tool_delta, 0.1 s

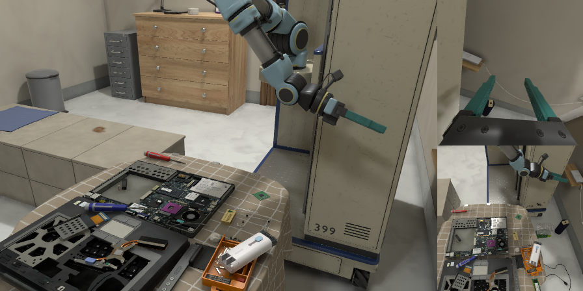R 403 316 804, 84 29 -46, -35 -34 -87, 66. Camera 513, 0 41 91, 100 0 0

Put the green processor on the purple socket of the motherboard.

R468519473494489511488
